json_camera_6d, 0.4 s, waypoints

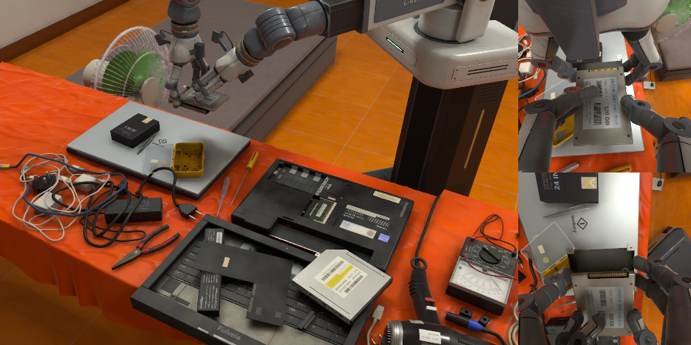R -166 -186 1255, -4 79 61, 49 -52 70, 67, tips 0 -45 145, 12 39 147, -12 39 147. L -119 -189 1225, -62 38 69, 55 -41 73, 37, tips 0 27 145, 12 -15 144, -12 -38 147. Camera 1497, 2 -79 -61
{"right": {"position": [-0.166, -0.186, 1.255], "rotation": [-0.872, -0.323, 0.366, 0.487, -0.518, 0.703], "gripper": 0.067, "thumb": [0.000, -0.045, 0.145], "index": [0.012, 0.039, 0.147], "middle": [-0.012, 0.039, 0.147]}, "left": {"position": [-0.119, -0.189, 1.225], "rotation": [-0.560, -0.827, -0.046, 0.549, -0.413, 0.726], "gripper": 0.037, "thumb": [0.000, 0.027, 0.145], "index": [0.012, -0.015, 0.144], "middle": [-0.012, -0.038, 0.147]}}

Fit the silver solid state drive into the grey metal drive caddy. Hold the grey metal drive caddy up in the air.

{"right": {"position": [-0.166, -0.186, 1.254], "rotation": [-0.872, -0.323, 0.366, 0.487, -0.518, 0.703], "gripper": 0.052, "thumb": [0.000, -0.015, 0.140], "index": [0.012, 0.017, 0.143], "middle": [-0.012, 0.016, 0.143]}, "left": {"position": [-0.124, -0.186, 1.230], "rotation": [-0.595, -0.804, -0.003, 0.555, -0.414, 0.722], "gripper": 0.022, "thumb": [0.000, 0.015, 0.141], "index": [0.012, -0.014, 0.143], "middle": [-0.012, -0.021, 0.144]}}
